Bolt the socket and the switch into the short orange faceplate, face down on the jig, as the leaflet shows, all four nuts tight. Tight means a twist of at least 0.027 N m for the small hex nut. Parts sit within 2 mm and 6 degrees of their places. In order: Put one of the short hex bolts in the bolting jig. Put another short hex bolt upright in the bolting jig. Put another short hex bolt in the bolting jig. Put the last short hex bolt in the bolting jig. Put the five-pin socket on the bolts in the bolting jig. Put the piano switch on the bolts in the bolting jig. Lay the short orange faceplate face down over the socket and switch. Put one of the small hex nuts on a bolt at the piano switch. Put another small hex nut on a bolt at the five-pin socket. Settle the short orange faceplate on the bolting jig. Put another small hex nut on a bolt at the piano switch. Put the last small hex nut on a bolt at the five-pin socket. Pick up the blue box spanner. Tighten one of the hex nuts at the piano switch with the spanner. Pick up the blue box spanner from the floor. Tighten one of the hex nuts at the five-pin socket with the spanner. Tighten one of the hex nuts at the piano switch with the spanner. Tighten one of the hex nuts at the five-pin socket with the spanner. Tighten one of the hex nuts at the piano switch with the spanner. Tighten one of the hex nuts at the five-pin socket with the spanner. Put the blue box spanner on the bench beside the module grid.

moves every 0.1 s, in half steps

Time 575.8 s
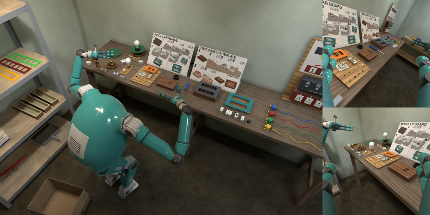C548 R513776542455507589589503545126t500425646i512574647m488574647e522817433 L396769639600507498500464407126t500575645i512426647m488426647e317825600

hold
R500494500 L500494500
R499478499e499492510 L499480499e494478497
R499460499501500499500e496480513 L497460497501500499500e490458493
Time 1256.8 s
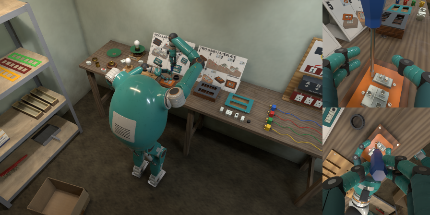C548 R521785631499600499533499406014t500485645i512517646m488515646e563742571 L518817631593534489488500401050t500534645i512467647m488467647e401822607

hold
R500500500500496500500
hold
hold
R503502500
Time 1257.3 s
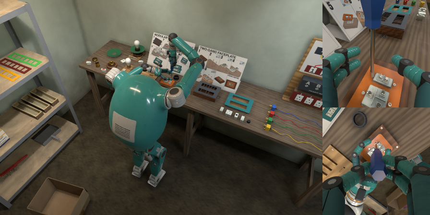C548 R521785631499600499537499407014t500485645i512517646m488515646e563742571 L518817631593534489488500401050t500534645i512467647m488467647e401822607

R503506500499500499500
R501506499
R500504500500506500500
R500504500500544500500
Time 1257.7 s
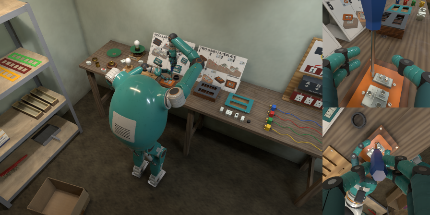C548 R521786631499600498537499407014t500485645i512517646m488515646e563743571 L518817631593534489488500401050t500534645i512467647m488467647e401822607

R501504501500588500500
R501504501499608501500e503494497
R503502500499614501500
R503502500499614501500
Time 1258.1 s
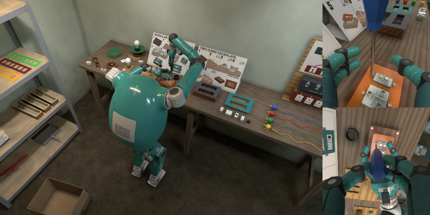C548 R522786631498600499464498407014t500485645i512517646m488515646e563742571 L518817631593534489488500401050t500534645i512467647m488467647e401822607

R503504500499614501500
R503504500499614501500e507494496
R501502499499612501500
R501502499499612501500
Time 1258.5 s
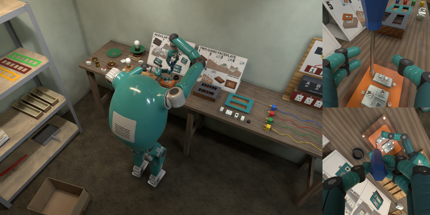C548 R522786631497600499406497465014t500485645i512517646m488515646e564741570 L518817631593534489488500401050t500534645i512467647m488467647e401822607

R500502497499612501500
R500504497499612501500e506492494
R500504497499614501500
R501502499499614501500
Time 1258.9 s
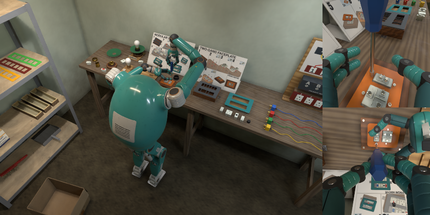C548 R522786630497600501412497547014t500485645i512517646m488515646e565739569 L518817631593534489488500401050t500534645i512467647m488467647e401822607

R499502499499612501500
R499502499499612501500e501488496
R499502499499612501500
R499502499499612501500
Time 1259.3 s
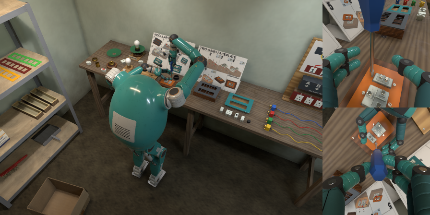C548 R522786630498600502477498597014t500485645i512517646m488515646e566738569 L518817631593534489488500401050t500534645i512467647m488467647e401822607

R497504500499612501500
R497502500500612500500e497488500
R497502500500614500500
R499502501499614501500e494486500
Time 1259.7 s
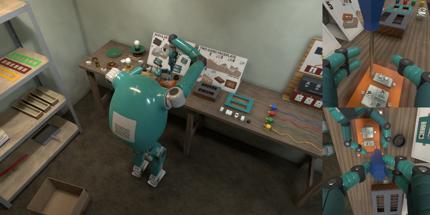C548 R521786630500600502558498582014t500485645i512517646m488515646e565736569 L518817631593534489488500401050t500534645i512467647m488467647e401822607

R499502501499612501500
R499502501499612501500
R500502503499612501500
R500502503499612501500e493486499
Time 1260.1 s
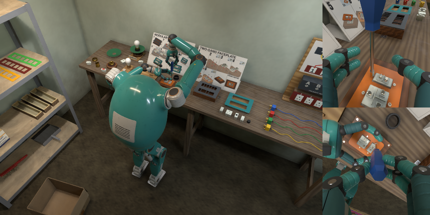C548 R521786630501600501599499511014t500485645i512517646m488515646e564734569 L518817631593534489488500401050t500534645i512467647m488467647e401822607

R499502501499604501500
R500502500500566500500
hold
hold
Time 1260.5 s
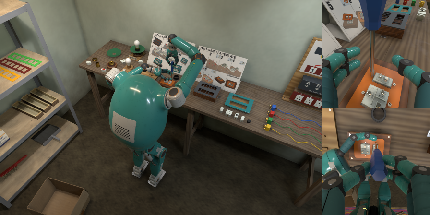C548 R521786630501600500592499462014t500485645i512517646m488515646e563732569 L518817631593534489488500401050t500534645i512467647m488467647e401822607

hold
R500498500500500500500
R500494500500494500500
R500496500500454500500
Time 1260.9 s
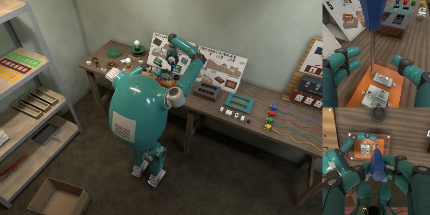C548 R521785630501600500593499463014t500485645i512517646m488515646e563732569 L518817631593534489488500401050t500534645i512467647m488467647e401822607

R500496500500412500500
R500500497501392499500e506506500
R501500499501388499500
R501498499501388499500
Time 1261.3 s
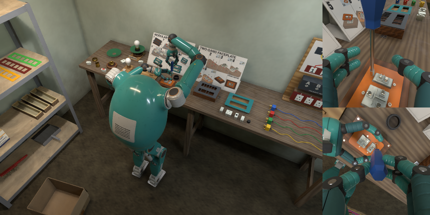C548 R521785630500600501594499535014t500485645i512517646m488515646e564733569 L518817631593534489488500401050t500534645i512467647m488467647e401822607

R501498499501388499500
R503500500501388499500e504508498
R503500500501388499500
R503500500501388499500
